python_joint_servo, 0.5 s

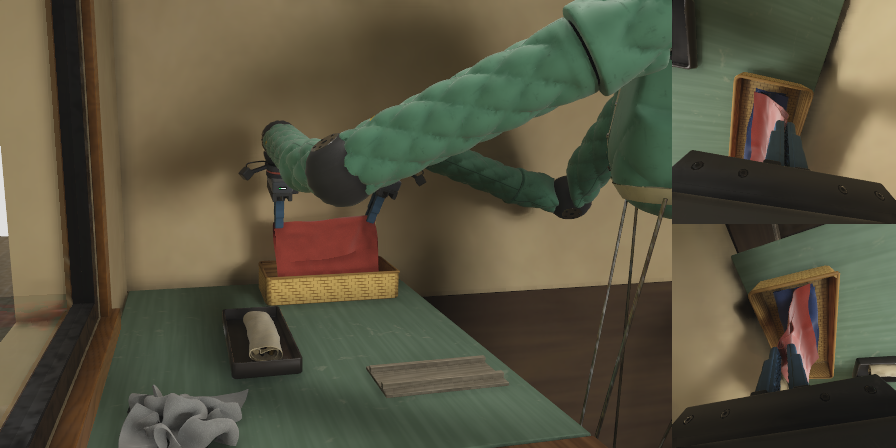R joints 25 39 -31 115 37 -93 1, 736 -269 192, 35 4 -93, -59 79 -19, 11. L joints 62 9 -66 69 57 -84 -90, 917 -118 187, 12 -15 -98, 61 -77 19, 2. Torso joints 824. Base. Camera 141 1219 467, 41 -89 -18, -91 -42 1
right.servo_j([0.435, 0.688, -0.535, 2.007, 0.647, -1.628, 0.016])
right.gripper.move(0.011)
left.servo_j([1.077, 0.154, -1.158, 1.199, 0.993, -1.467, -1.565])
left.gripper.move(0.002)
torso.move(0.824)
base.move(0.000, 0.000, 0.000)

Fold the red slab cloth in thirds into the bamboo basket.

right.servo_j([0.440, 0.692, -0.570, 1.929, 0.592, -1.594, -0.018])
right.gripper.move(0.008)
left.servo_j([1.062, 0.095, -1.161, 1.086, 0.967, -1.374, -1.608])
left.gripper.move(0.004)
